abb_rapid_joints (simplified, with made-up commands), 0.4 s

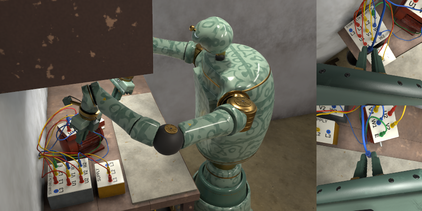R joints 104 26 -81 109 113 -117 88, 512 -75 265, 42 0 -91, 48 -85 22, 12. L joints 106 33 -83 78 115 -100 37, 636 177 277, 33 -12 -94, -62 -78 -12, 12. Torso joints 296. Base. Camera 474 1096 1020, -11 -82 -56, -99 13 0
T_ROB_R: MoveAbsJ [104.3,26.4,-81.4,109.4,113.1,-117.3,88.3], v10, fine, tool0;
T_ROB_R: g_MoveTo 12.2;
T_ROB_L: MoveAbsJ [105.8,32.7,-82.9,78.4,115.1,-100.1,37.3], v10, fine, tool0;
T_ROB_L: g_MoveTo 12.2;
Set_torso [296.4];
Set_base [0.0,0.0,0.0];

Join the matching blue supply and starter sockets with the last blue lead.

T_ROB_R: MoveAbsJ [98.0,14.3,-82.0,102.4,92.5,-109.4,102.0], v300, fine, tool0;
T_ROB_R: g_MoveTo 0.2;
T_ROB_L: MoveAbsJ [96.8,32.7,-76.3,67.6,102.0,-80.4,25.5], v200, fine, tool0;
T_ROB_L: g_MoveTo 0.2;
Set_torso [297.6];
Set_base [-0.1,0.0,0.0];
